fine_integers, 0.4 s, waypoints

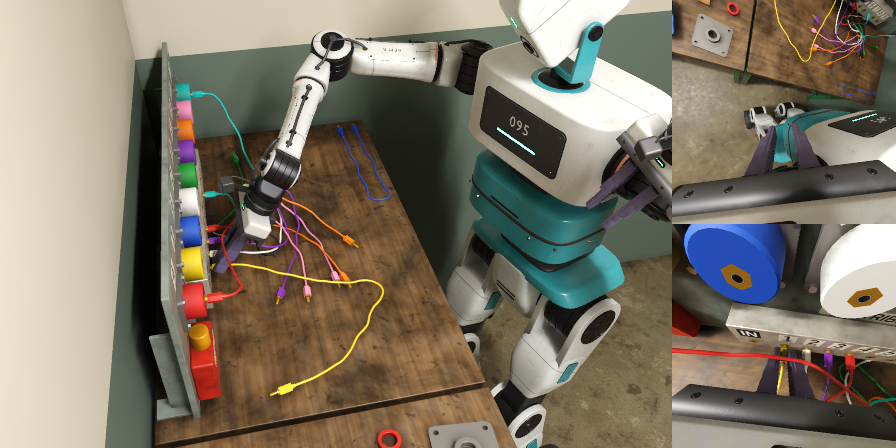R 664 -242 71, 52 -17 -84, -30 -95 0, 14. L 161 222 340, 4 -41 -91, 4 -91 41, 28. Base. Camera 897 660 953, -37 -66 -65, -87 49 0
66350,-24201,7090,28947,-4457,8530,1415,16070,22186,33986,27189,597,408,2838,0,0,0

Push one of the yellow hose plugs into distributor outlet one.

68744,-25032,7216,28816,-4392,9001,15,16420,22122,33947,27183,595,426,2874,18,-3,4
